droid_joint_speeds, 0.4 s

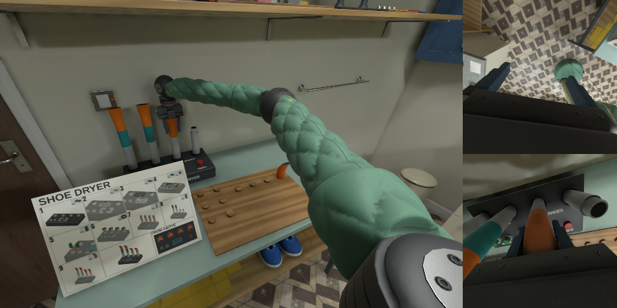R joints 92 35 -92 63 -88 89 -142, 1004 -326 241, 0 -1 -100, -18 -98 1, 48. L joints 20 116 -8 103 117 -97 9, 527 693 539, 0 0 -100, 0 -100 0, 110. Torso joints 689. Base. Head -35 33. Camera 135 -48 668, 68 -49 -54, -58 -81 1

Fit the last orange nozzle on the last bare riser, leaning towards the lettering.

[0.01, 0.00, 0.00, 0.00, 0.00, 0.01, 0.00, 0.45, 0.00, 0.00, 0.00, 0.00, 0.00, 0.00, 0.00, 0.00, 0.000, 0.000, 0.000, 0.000, 0.00, 0.00]
